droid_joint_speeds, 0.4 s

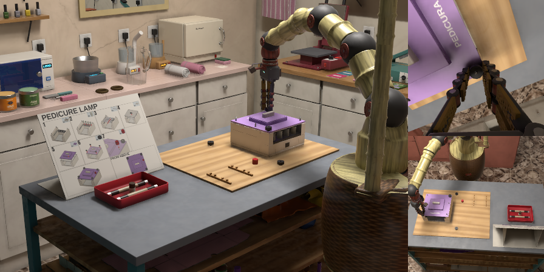R joints 29 47 15 52 0 65 92, 717 -384 139, 1 -1 -100, 86 -51 1, 25. Torso joints 264. Base. Camera -692 1731 844, 61 -73 -31, -77 -64 0

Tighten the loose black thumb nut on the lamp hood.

[0.00, 0.00, 0.00, 0.00, -0.01, -0.01, 1.88, 0.86, 0.000, 0.000, 0.000, 0.000]
